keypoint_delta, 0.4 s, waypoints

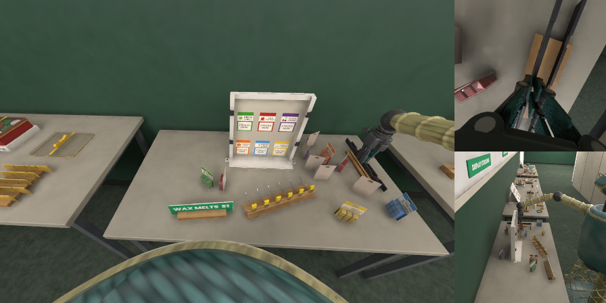R 699 637 594, 0 100 0, 100 0 -4, 6. Base. Head 33 45. Camera 697, 0 71 71, 100 0 0

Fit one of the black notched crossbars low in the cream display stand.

R427397512504499499491500493 B500500500
